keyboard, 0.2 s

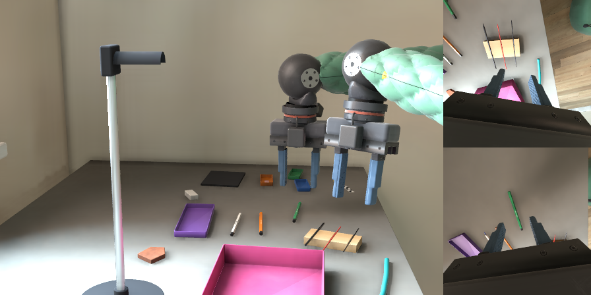R 153 324 1115, 0 100 -1, 96 -1 -30, 50. L 218 287 911, -10 99 -12, 73 -1 -68, 50. Camera 394, 0 22 97, 100 0 0

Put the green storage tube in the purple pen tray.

R> a3 f6 s5 i1 q3 L> d3 f4 w10 q2
